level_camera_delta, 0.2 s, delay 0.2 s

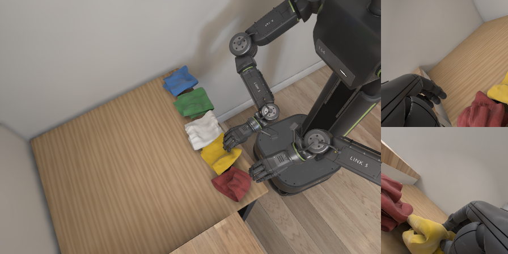R 72 937 415, -51 81 -29, -71 -59 -40, 0, tips 9 43 99, 19 49 105, 4 53 106, -11 46 103, -24 45 92. L 161 825 292, -25 97 0, 90 24 35, 68, tips 12 1 105, 18 -79 105, 3 -80 105, -11 -80 102, -23 -80 90. Base. Camera 1802, -8 87 48, 100 9 0

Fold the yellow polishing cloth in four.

R526520516500500500500t508521486i498482491m500486493r500499499l500500500 L500500500500500500501t500500500i500500500m500500500r500500500l500499499 B500500500
